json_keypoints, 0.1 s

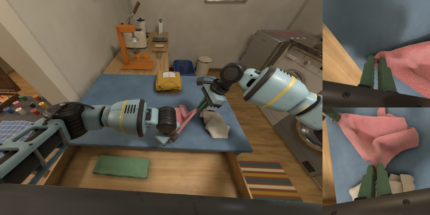R 549 -167 930, 0 31 -95, 99 15 5, 5. L 434 -22 816, 13 -9 -99, 76 -64 16, 8. Base. Head 3 48. Camera 181 4 1334, 67 3 -74, 5 -100 0
{"right": {"points": [549.0, -204.1, 1044.2, 536.9, -169.3, 929.3, 561.8, -165.4, 930.6]}, "left": {"points": [418.9, -10.5, 934.8, 445.0, -30.9, 818.6, 423.7, -12.9, 814.1]}, "base": [0.0, 0.0, 0.000], "head": [0.052, 0.838]}

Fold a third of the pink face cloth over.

{"right": {"points": [549.3, -204.2, 1044.1, 536.3, -169.5, 929.1, 563.0, -165.4, 930.6]}, "left": {"points": [420.4, -11.3, 932.9, 446.0, -31.2, 816.6, 425.4, -13.9, 812.3]}}
